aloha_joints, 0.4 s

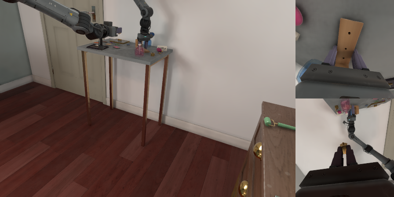R joints -35 47 -11 114 -23 30 17, 309 -164 1039, 50 86 -7, -87 50 0, 15. L joints 67 29 -122 61 -50 -3 -116, 474 325 819, -6 13 -99, -90 -43 -1, 47. Torso joints 600. Base. Camera 397 -1390 1245, 8 88 -46, 100 -6 6
[1.177, 0.503, -2.126, 1.072, -0.881, -0.053, -2.016, 0.50, -0.607, 0.821, -0.183, 1.987, -0.403, 0.532, 0.304, 0.16, 0.600, 0.000, 0.000, 0.000]

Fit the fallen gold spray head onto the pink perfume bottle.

[1.171, 0.497, -2.128, 1.061, -0.879, -0.052, -2.017, 0.42, -0.606, 0.820, -0.183, 1.986, -0.403, 0.532, 0.304, 0.10, 0.600, 0.000, 0.000, 0.000]
